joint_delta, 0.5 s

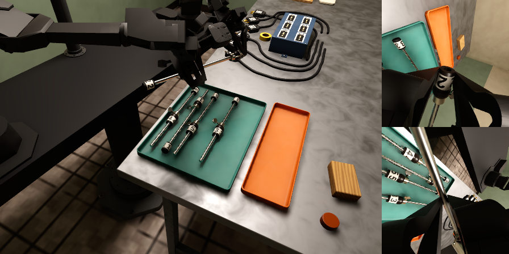R joints 37 32 59 38 83 -26, 414 -53 196, -27 55 -79, -79 34 51, 9. L joints 46 12 97 -41 27 -41, 488 116 198, 72 -32 -62, 55 -28 79, 22. Camera 754 -538 587, -39 58 -72, 82 57 2

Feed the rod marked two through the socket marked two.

R504516471498508512491 L561534452463551563490
